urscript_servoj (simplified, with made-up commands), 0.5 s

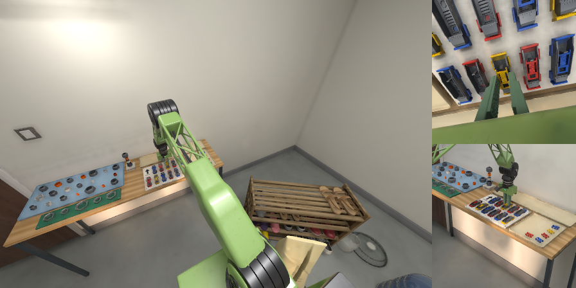R joints -8 65 80 0 35 8, 996 134 30, 0 0 -100, 0 100 0, 19. Torso joints 816. Base. Camera 17 155 931, 71 -36 -61, -45 -89 0
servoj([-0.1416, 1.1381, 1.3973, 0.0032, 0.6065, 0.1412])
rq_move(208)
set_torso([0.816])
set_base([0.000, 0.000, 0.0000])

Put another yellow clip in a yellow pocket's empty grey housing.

servoj([-0.1420, 1.1426, 1.3944, 0.0028, 0.6049, 0.1418])
rq_move(218)
